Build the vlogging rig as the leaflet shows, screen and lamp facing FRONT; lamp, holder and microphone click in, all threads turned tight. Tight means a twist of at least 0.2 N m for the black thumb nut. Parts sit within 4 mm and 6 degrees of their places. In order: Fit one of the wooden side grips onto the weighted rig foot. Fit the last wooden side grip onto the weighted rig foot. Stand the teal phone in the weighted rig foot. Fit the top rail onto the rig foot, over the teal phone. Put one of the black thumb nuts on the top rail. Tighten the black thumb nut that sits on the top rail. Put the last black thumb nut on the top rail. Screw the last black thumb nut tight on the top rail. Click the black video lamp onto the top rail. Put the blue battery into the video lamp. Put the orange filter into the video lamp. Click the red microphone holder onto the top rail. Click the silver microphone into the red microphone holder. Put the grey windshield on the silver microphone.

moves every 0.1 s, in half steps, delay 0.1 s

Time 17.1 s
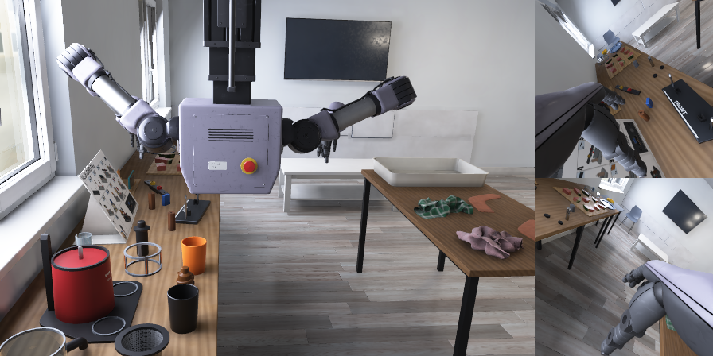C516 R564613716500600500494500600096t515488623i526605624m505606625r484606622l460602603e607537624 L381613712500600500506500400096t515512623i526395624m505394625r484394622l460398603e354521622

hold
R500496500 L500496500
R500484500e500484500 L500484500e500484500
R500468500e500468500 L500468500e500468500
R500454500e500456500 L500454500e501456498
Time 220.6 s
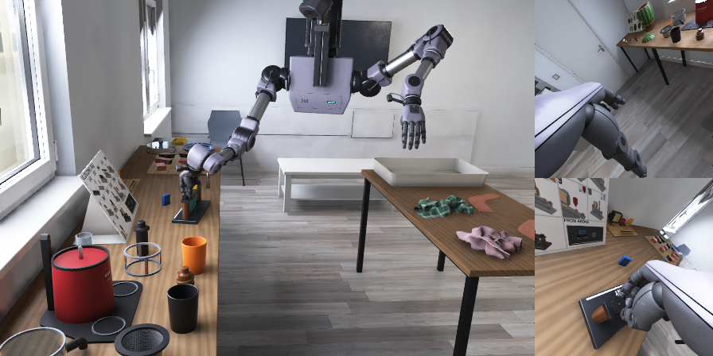C516 R423657712500600500452500588004t506537621i522561625m505552622r488543556l472540551e480606758 L631585664500600500518500598096t515512623i526395624m505394625r484394622l460398603e678493744

R490496490498542499500t513533483m500489494
R490496490497540501500t514534483i498475490m500488494
R491496491497526501500
hold
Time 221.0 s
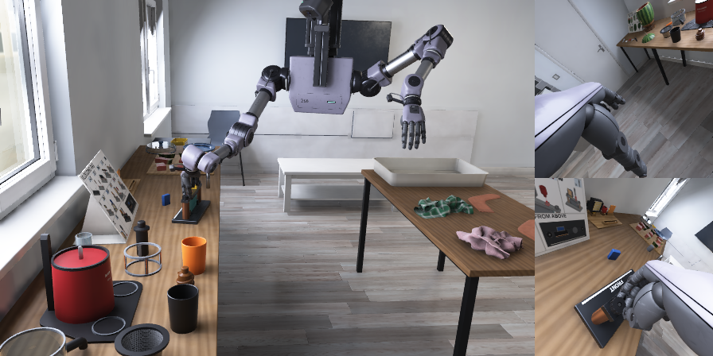C516 R423657712500600501479499598000t503541620i522560625m505552622r488543556l472540551e477597750 L631585664500600500518500598096t515512623i526395624m505394625r484394622l460398603e678493744

Ri498474490m500486493
R490496490496500500500
R490496490496502500500
R490498490496516500500
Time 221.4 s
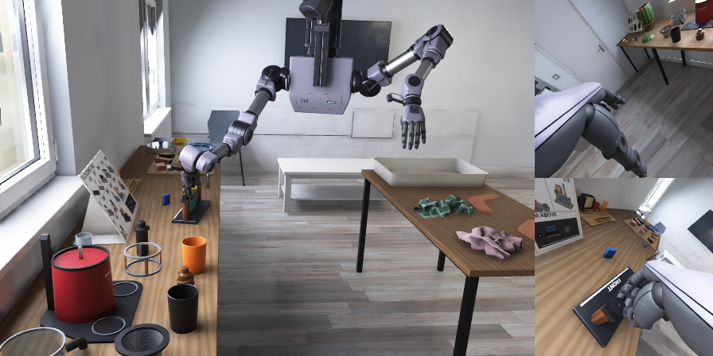C516 R423657712500600501481499598000t503542620i522560626m505552623r488543556l472540551e477597750 L631585664500600500518500598096t515512623i526395624m505394625r484394622l460398603e678493744

R490498490496526500500
R490498490496520500500
Rt516529485i498474488m500486492
hold
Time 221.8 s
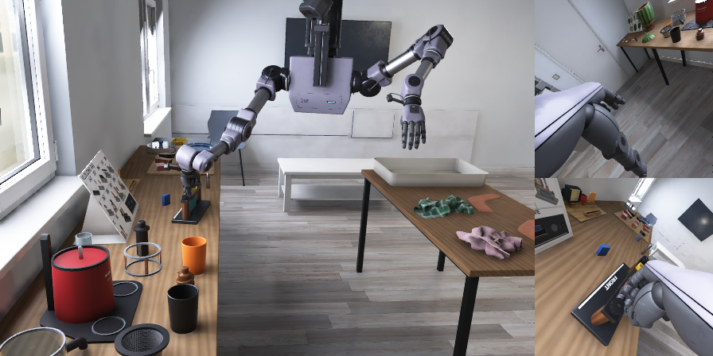C516 R423657712500600501494499600000t503545619i521558626m505551623r488543556l472540551e475592747 L631585664500600500518500598096t515512623i526395624m505394625r484394622l460398603e678493744

hold
Rt515525488i498477490m500487492r500499501l500500501
R491496491496494500500t513509497i499490496m500499497r500498504l500499504
R491496491496492500500t509489503i501506499m500512500r500499505
R490496492497484501500t513479505i501511499m500517501r500498507l501497506
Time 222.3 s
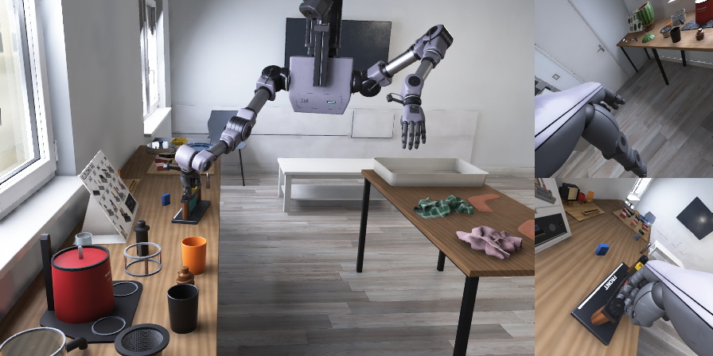C516 R423657712501600501493499600000t502545619i522560626m505554624r488542558l472539553e475593747 L631585664500600500518500598096t515512623i526395624m505394625r484394622l460398603e678493744

R490494492497454501500t514476505i501511499r500498507l500498506
R489490496497422501500t515478504i501509499r500499505
R499496502500404500500t508490501i500503500m500502500
R502500501500398500500t501500500i500499500
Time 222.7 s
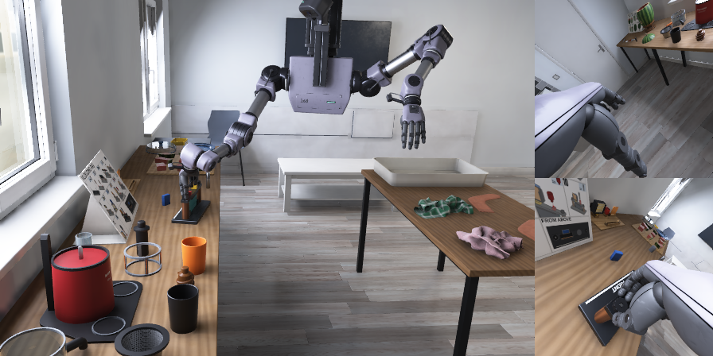C516 R422656711500600499464501593033t516522624i523571625m505570625r489540565l473537559e478601754 L630585664500600500518500598096t515512623i526395624m505394625r484394622l460398603e678493744

R502500501500398500500t497505500
R499500502500396500500
R501500503499396502500
R500502500497398501500
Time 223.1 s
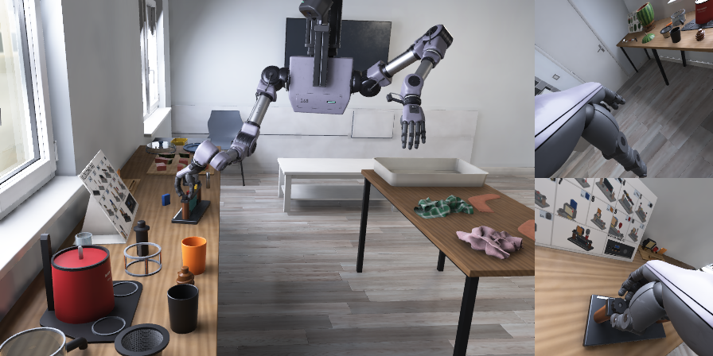C516 R422656711501600500410501545032t516523625i523570625m505570625r489540566l473537560e481615772 L630585664500600500518500598096t515512623i526395624m505394625r484394622l460398603e678493744

R500504500498400499500
R500508500500402500500
R500506500500434500500
R500502500498474499500
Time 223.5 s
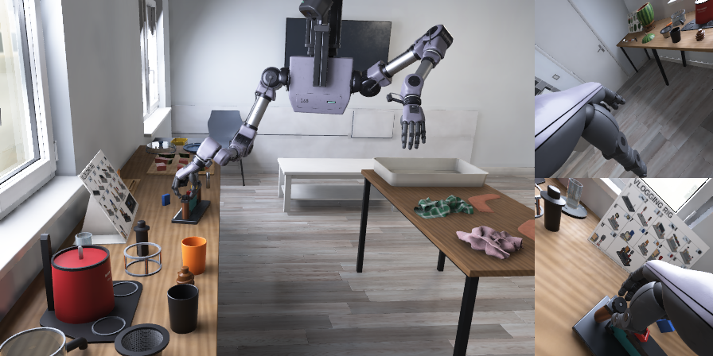C516 R422657711500600501405501468031t515524625i523570625m505570625r489540566l473537560e475620795 L630585664500600500518500598096t515512623i526395624m505394625r484394622l460398603e678493744

hold
hold
Rt500502500m500499500
R500502500500502500500t500505500i500496500m500495500
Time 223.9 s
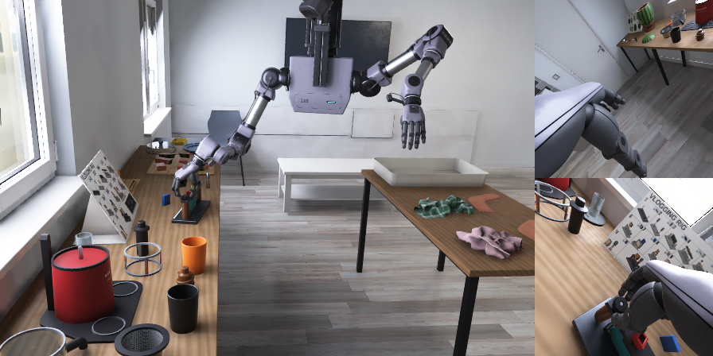C516 R422657711501600501407501462031t515524625i523570625m505570625r489540566l473537560e475620796 L630585664500600500518500598096t515512623i526395624m505394625r484394622l460398603e678493744

R500502500500504500500t500505500
R500500500500506500500t500505500i500496500m500495500
R500500500500508500500t500505500i500496500m500495500
R500500500500512500500t500500499i500496500m500495500
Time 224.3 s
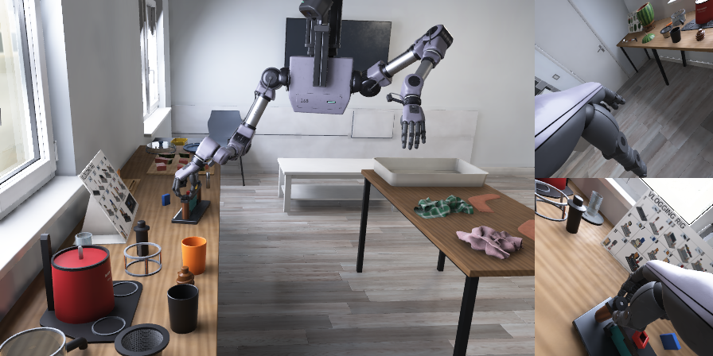C516 R422657711501600501406501465023t515528625i522567625m505565625r489540566l473537560e475620796 L630585664500600500518500598096t515512623i526395624m505394625r484394622l460398603e678493744

R500500500500526500500t500502499i500499500m500499500
R500500500500540500500t502518495i499493498m500493497r500500498l500501499
R501500498500548500500t504533487i499486495m500486493r500500497l500500497
R501500498500548500500t505536484i499483494m500483491
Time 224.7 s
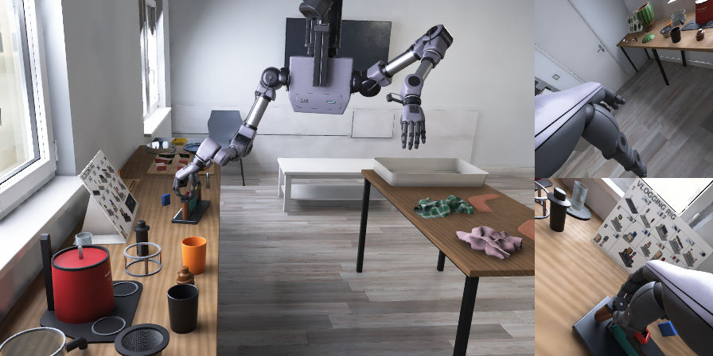C516 R422657711501600500401501486019t514530624i522565625m505563626r489540565l473538559e479620788 L630585664500600500518500598096t515512623i526395624m505394625r484394622l460398603e678493744

R500500500500548500500t505529488i499486495m500486493r500500497l500500497
R499498502502546501500t507531486i499484494m500484492r500500497l500500498
R499498502502530501500t510535484i499482493m500482491l500500498
Rt511538481i498480492m500482491r500500497l500500498
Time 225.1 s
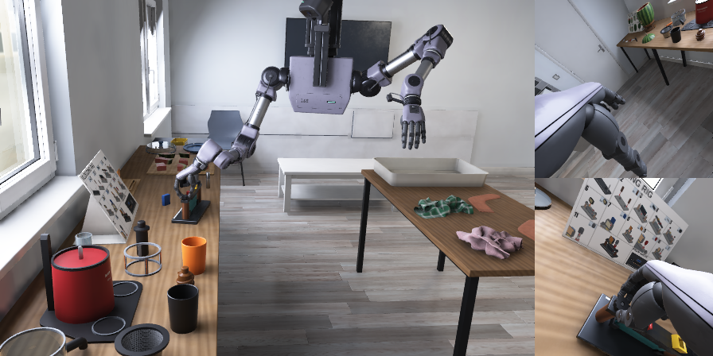C516 R422657711501600500401501516017t511532624i522565625m505562625r489540562l473538556e481619781 L630585664500600500518500598096t515512623i526395624m505394625r484394622l460398603e678493744

Rl500500498
Rt511538481r500501497l500501498
Rl500501498
hold
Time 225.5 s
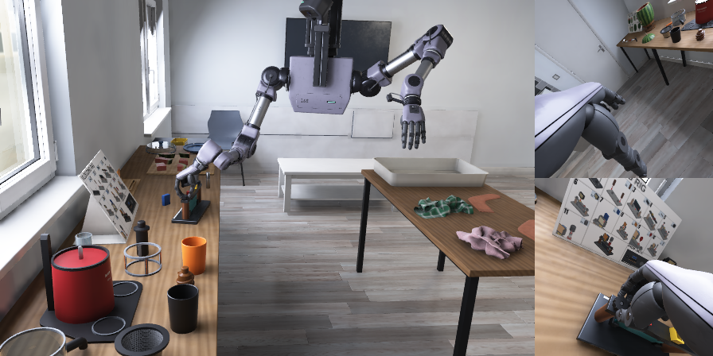C516 R422657711500600500402500521016t511532624i522564625m505561624r488541558l473538553e481618780 L630585664500600500518500598096t515512623i526395624m505394625r484394622l460398603e678493744

R498498499500510500500t512538481r500501498l500501498
R498498499500526500500
R498500499500540500500
R498498499500544500500
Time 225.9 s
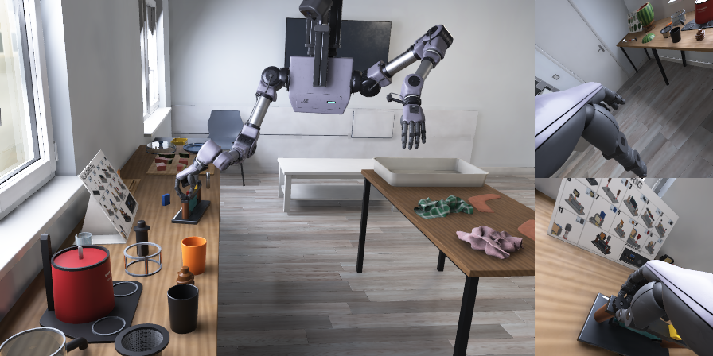C516 R422657711501600500404500528015t511532624i522564625m505561624r488542556l473539551e482618778 L631585664500600500518500598096t515512623i526395624m505394625r484394622l460398603e678493744

R499498497500536500500t514538480m500484492r500501500l500501500
hold
hold
R497498496t516537480i498480492
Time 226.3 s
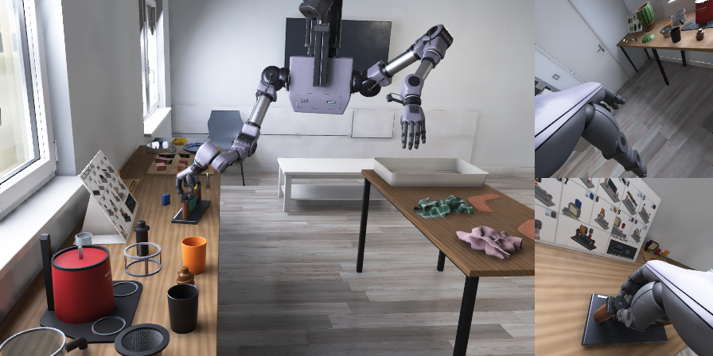C516 R423657711501600500413500549013t510533623i522564625m505559624r488543556l472540551e482615772 L631585664500600500518500598096t515512623i526395624m505394625r484394622l460398603e678493744

hold
R497498496500514500500
R496498495498534499500t516537481i498479492m500487494
R496498495498538499500
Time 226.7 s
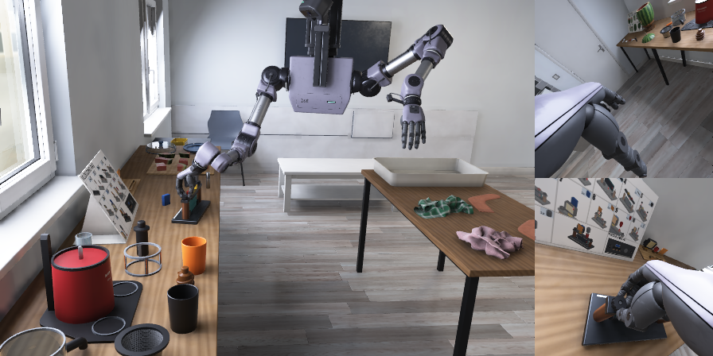C516 R423657712501600500419501558012t511534623i522565625m505557623r488543556l472540551e482614769 L631585664500600500518500598096t515512623i526395624m505394625r484394622l460398603e678493744

R496496495499522502500
Rt508535482i498481493m500491494
hold
R489496492i498479492m500498499
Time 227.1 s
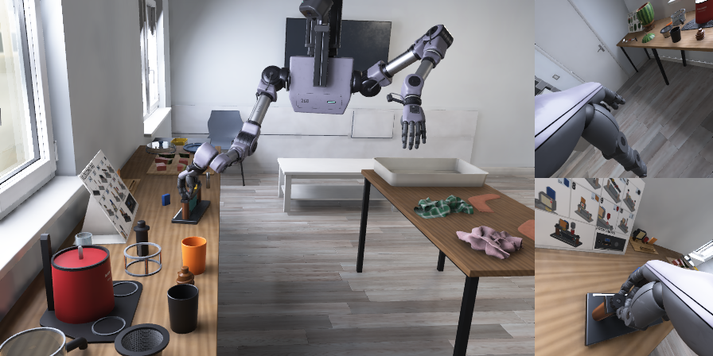C516 R424657712501600500425500566005t510537622i522565625m505549619r488543556l472540551e482613767 L631585664500600500518500598096t515512623i526395624m505394625r484394622l460398603e678493744

hold
hold
R489496492498518499500
R489496492498534499500
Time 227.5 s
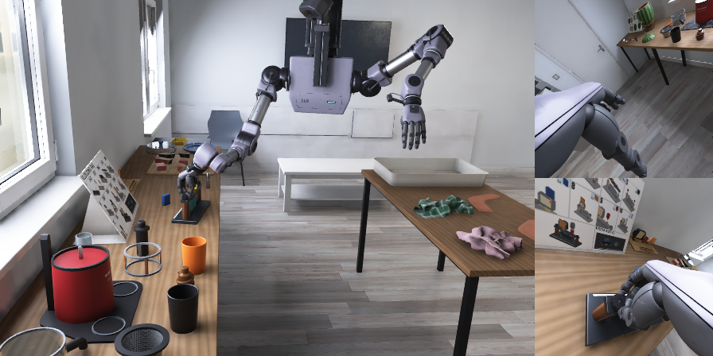C516 R424658712501600500428500569005t509537622i522565625m505550620r488543556l472540551e482611765 L631585664500600500518500598096t515512623i526395624m505394625r484394622l460398603e678493744

R489496494499542502500
R491496495499540502500t511535482i498477492m500492496
R491494495500526500500
hold
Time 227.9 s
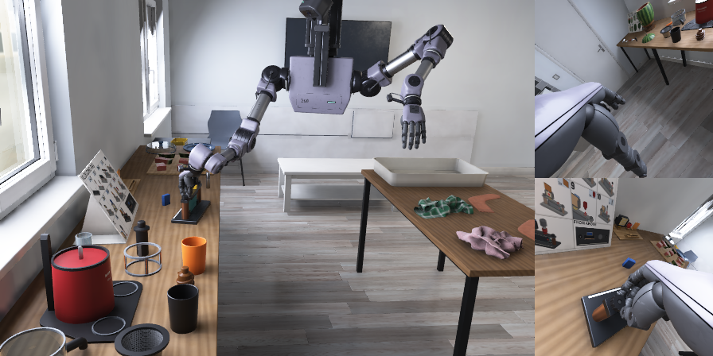C516 R423657712501600500448500585003t506540621i522564625m505551620r488543556l472540551e480606758 L631585664500600500518500598096t515512623i526395624m505394625r484394622l460398603e678493744

Rt514532483m500490495
hold
R491496495497504501500
R491496495497518501500
R491496495499534502500
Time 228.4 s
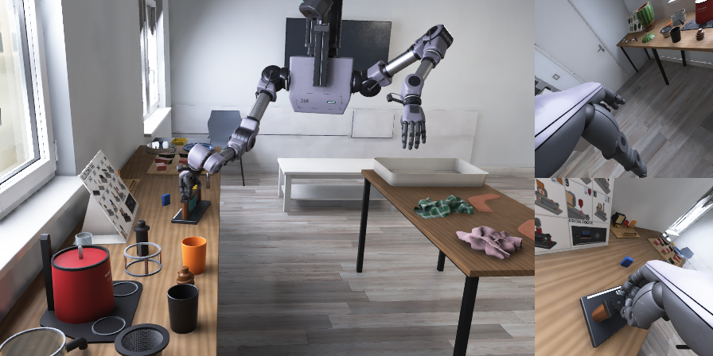C516 R423657712501600500450500587002t506540621i522564625m505550620r488543556l472540551e479605757 L631585664500600500518500598096t515512623i526395624m505394625r484394622l460398603e678493744

R491496495500542500500
R491496495498542499500t514533482i498477491m500491495
R489494494497526501500
hold
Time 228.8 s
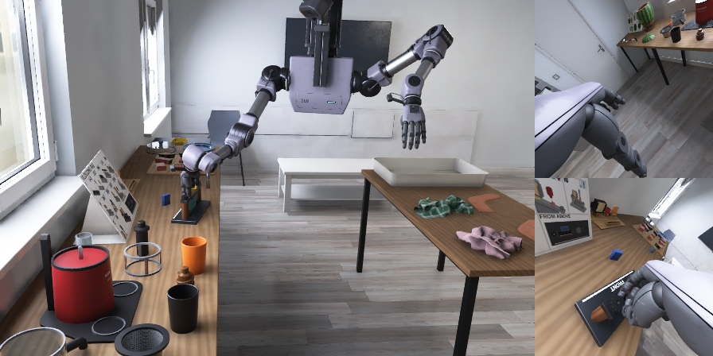C516 R423658712501600500476500597000t505543620i522561625m505550621r488543556l472540551e477598751 L631585664500600500518500598096t515512623i526395624m505394625r484394622l460398603e678493744

Rt514531484i498478492m500489495
Ri498478491m500489494
R491496495497504501500t514531483i498477491m500488493
R491496495497518501500t514532482m500486492
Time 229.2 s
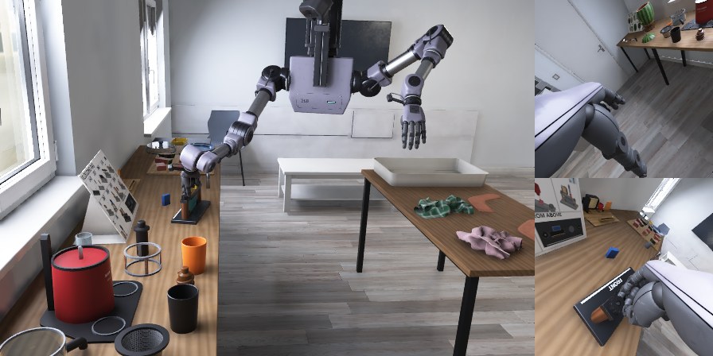C516 R423657712500600500478500598000t505543621i522561625m505552622r488543556l472540551e477598751 L631585664500600500518500598096t515512623i526395624m505394625r484394622l460398603e678493744

R491496495500532500500
R492496493500526500500t515533482
hold
R493496496497502501500i498478490m500484491
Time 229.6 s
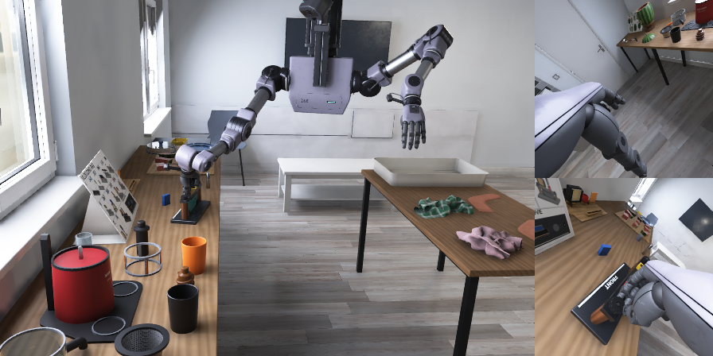C516 R423657712500600501494499600000t505544620i522559625m505553623r488543556l472540551e475591746 L631585664500600500518500598096t515512623i526395624m505394625r484394622l460398603e678493744

hold
hold
R493496496497498501500i498478491m500484491
R491496495497496501500t513521490i499486494m500491494r500499502l500499502
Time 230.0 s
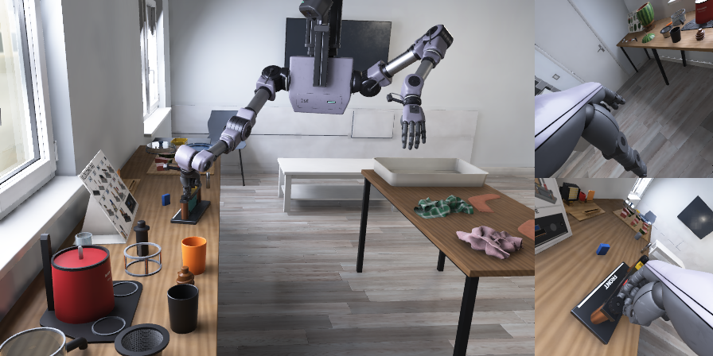C516 R423657712500600500495500600000t505544621i522559625m505553624r488543556l472540551e475592747 L631585664500600500518500598096t515512623i526395624m505394625r484394622l460398603e678493744

R492496493497492501500t508499500i500500499m500506500r500499505l501498505
R492496493500484500500t506483503i501510500m500516502r500497509l500499506
R491492495500454500500t506479503i501510500m500516502l500499505
R493488496497422501500t508478503i501509500r500499505l500499504
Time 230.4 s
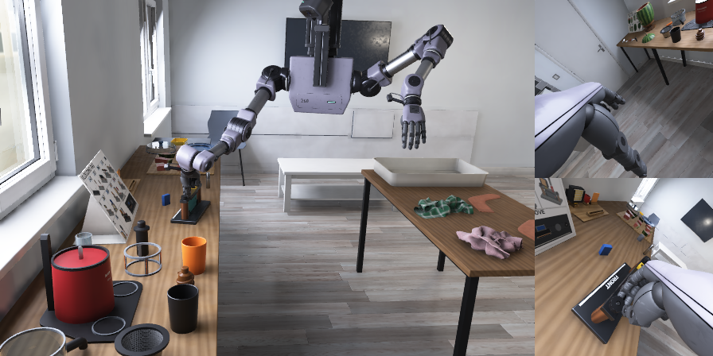C516 R423657711501600500489500599004t505542621i522563625m505559624r488541561l473538555e476593747 L631585664500600500518500598096t515512623i526395624m505394625r484394622l460398603e678493744

R499494502498406499500t513484502m500504500r500500502
R504502502500400500500t506496501i500501500
R502502501500396500500t502502500i500499500
R502502501500398500500t498505500
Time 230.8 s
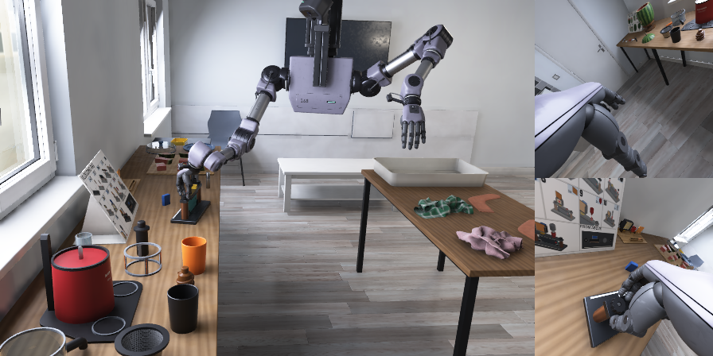C516 R422656711501600500427501568037t517519625i523571625m505570625r489540566l473537559e481613767 L630585664500600500518500598096t515512623i526395624m505394625r484394622l460398603e678493744

R501500503499396502500i500499500
R502502501499396502500t499502500
R501506503500396500500
R500508500498402499500
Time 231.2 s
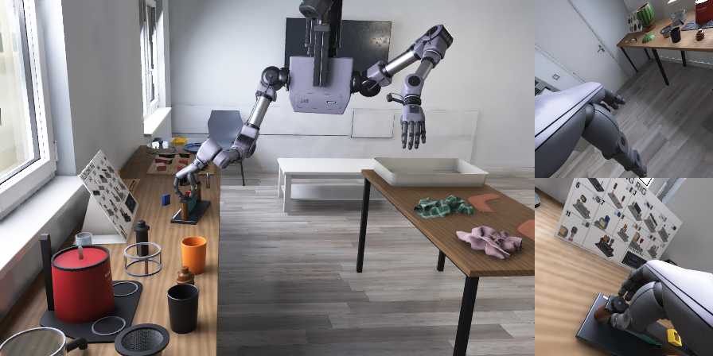C516 R422656711500600501400500500032t515523624i523570625m505570625r489540566l473537559e479620788 L630585664500600500518500598096t515512623i526395624m505394625r484394622l460398603e678493744

R500506500498434499500i500499500
R502504501498472499500
hold
hold
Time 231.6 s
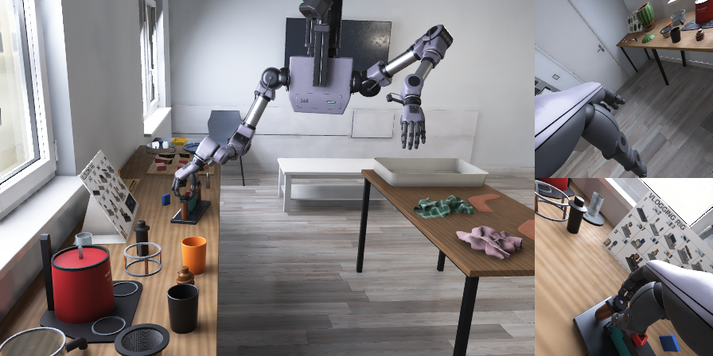C516 R422657711500600501407500462031t515524624i523570625m505570625r489540566l473537559e475620796 L630585664500600500518500598096t515512623i526395624m505394625r484394622l460398603e678493744

R497500496t500501500m500499500
R495500493500502500500t500505500m500495500
R496500495500504500500
R498500499500506500500t500504500m500495500
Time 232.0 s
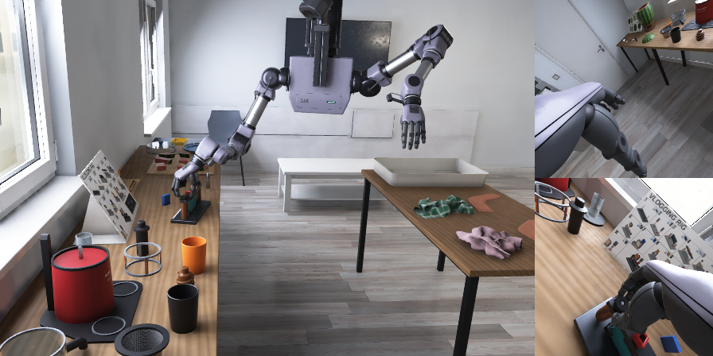C516 R422657710500600500407500463027t515526624i523570625m505567625r489540566l473537559e475619795 L630585664500600500518500598096t515512623i526395624m505394625r484394622l460398603e678493744

R500500500500508500500t500504500m500495500
R500500500500512500500t500501500m500499500
R500500500500526500500t501513496i499493498m500494497r500500499l500500499
R500500500500540500500t503526490i499486496m500488494r500500497l500500498
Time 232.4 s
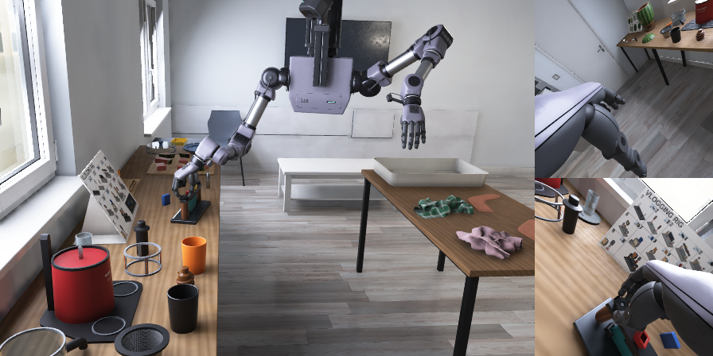C516 R422657710501600500404501470024t515528625i523570625m505565626r489540566l473537559e476620792 L630585664500600500518500598096t515512623i526395624m505394625r484394622l460398603e678493744

R501500498500548500500t504535485i499483495m500483492l500500497
R500500500500550500500t503526490i499490498m500486494r500500497
R500498500500548500500t505529488i499489497m500483493r500500497l500500498
R499500502502544501500t508532485i499488496m500481491l500500498
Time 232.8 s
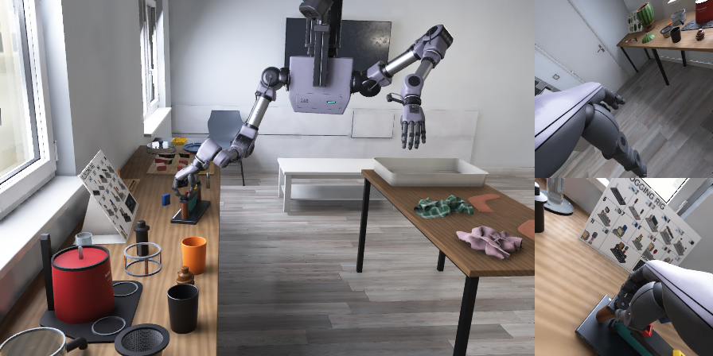C516 R422657710501600499400501504018t511532623i522564624m505565625r489540562l473537556e480619783 L630585664500600500518500598096t515512623i526395624m505394625r484394622l460398603e678493744

R499500502502530501500t510536482i499486494m500479489r500500497l500500498
Rt512535482r500501497l500500498
Ri499486495l500501498
Rr500501498l500501498
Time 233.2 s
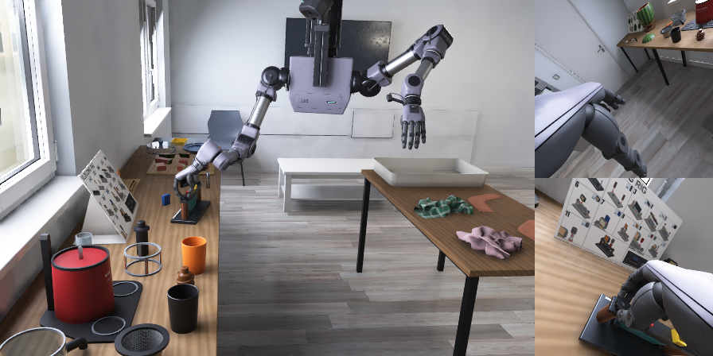C516 R422657710500600499402500521016t510533623i522563624m505565625r488541559l473537554e481618779 L630585664500600500518500598096t515512623i526395624m505394625r484394622l460398603e678493744

R500498504501504498500
R500498504501518498500t513535483r500501498l500501498
R500500504501534498500
R500500504502542501500t514535483i499485495r500501499l500501499
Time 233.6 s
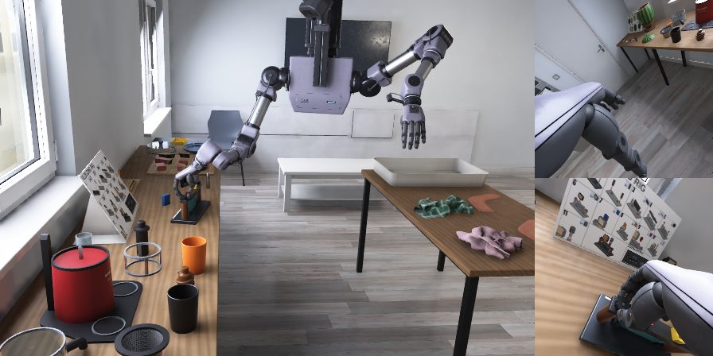C516 R422657710501600499404501528017t510533623i522564624m505565625r488542557l473539552e481617776 L630585664500600500518500598096t515512623i526395624m505394625r484394622l460398603e678493744

R499498502500542500500
R498498499500528500500t513535482i499483494m500483492l500501500
hold
hold
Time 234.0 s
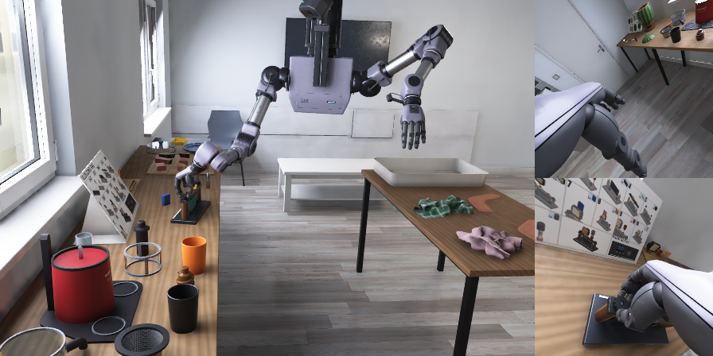C516 R422657711500600500413501549016t511533623i522565624m505563624r488542556l472539551e482615771 L630585664500600500518500598096t515512623i526395624m505394625r484394622l460398603e678493744

hold
R497498496500518500500t515535482
R497500496500536500500
R497498496498544499500
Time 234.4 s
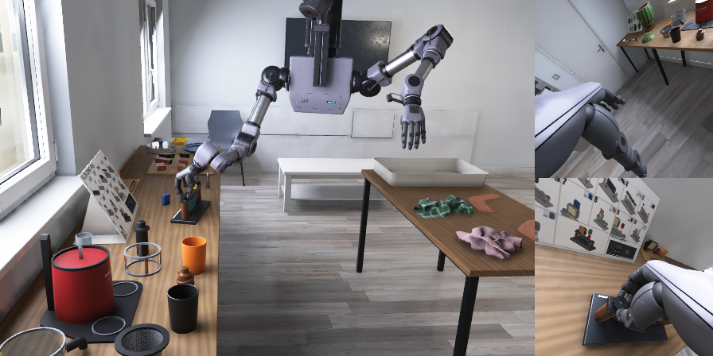C516 R422657711500600500417500556015t511533623i522565624m505562624r488542556l472540551e481613767 L631585664500600500518500598096t515512623i526395624m505394625r484394622l460398603e678493744

R496498495498542499500
R494498494500528500500t516534482i498480492m500488494
R491496491i498480492m500492496
Rt507532484i499483494m500492496
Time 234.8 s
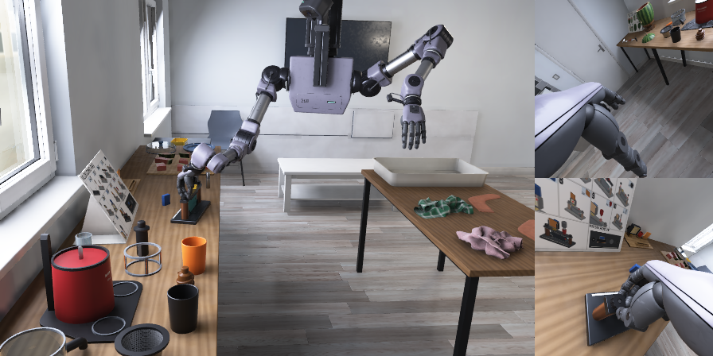C516 R423657711501600501432500574010t513536622i522566625m505555621r488542556l472540551e481610763 L631585664500600500518500598096t515512623i526395624m505394625r484394622l460398603e678493744

R491496495497500501500t504529485i498478493m500501501
hold
R491496495t508531484i498473491m500498501
R491496495500502500500
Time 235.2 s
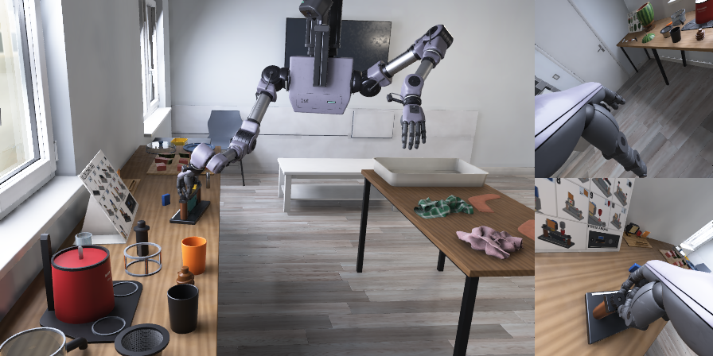C516 R423657711501600500433500575004t511540621i522569625m505549618r488542556l472540551e481609762 L631585664500600500518500598096t515512623i526395624m505394625r484394622l460398603e678493744

R491496495498516499500i498472490m500497500
R491498495497532501500t510532483i498471489m500496499
R491498495497540501500
R493498496500540500500
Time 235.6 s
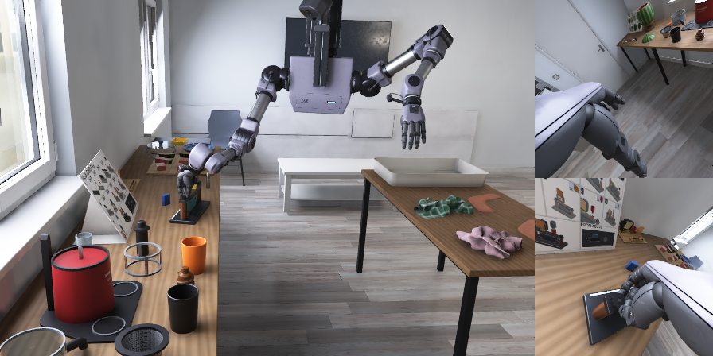C516 R422657711501600500443500582002t509540621i522567625m505548620r488542556l472540551e480607759 L631585664500600500518500598096t515512623i526395624m505394625r484394622l460398603e678493744

R493498496498526499500t513532483m500495497
hold
Rt515530484m500492495
Rt512531483i498475491m500491495
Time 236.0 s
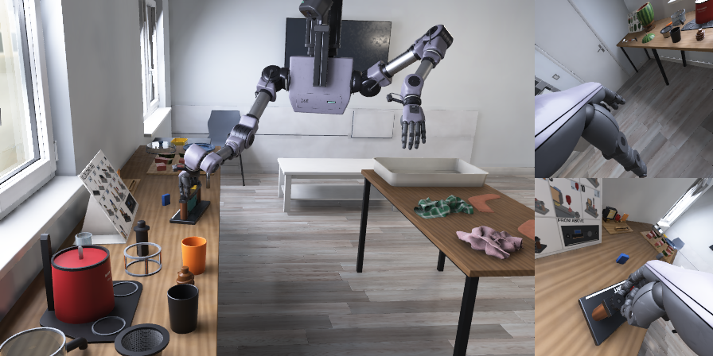C516 R422657711500600500459500591000t507543621i522566625m505548620r488542556l472540551e479602754 L631585664500600500518500598096t515512623i526395624m505394625r484394622l460398603e678493744

R493496496500502500500
R493498496500518500500
R493498496497534501500
R493498496497542501500
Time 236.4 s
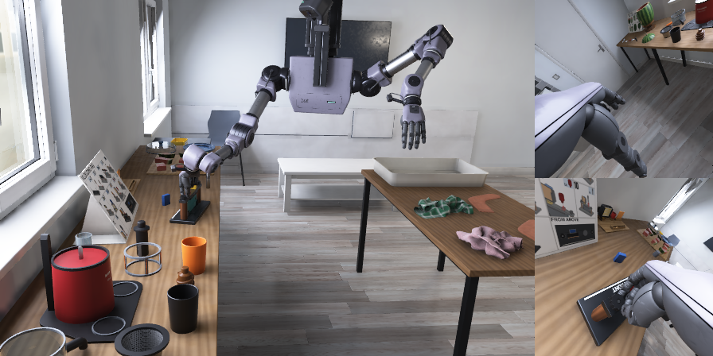C516 R423657711500600501471500596000t507544620i522564625m505550622r488542556l472540551e478598751 L631585664500600500518500598096t515512623i526395624m505394625r484394622l460398603e678493744

R491496495497540501500
R491496495498524499500t512531483i498477491m500487493
hold
R491496495497502501500
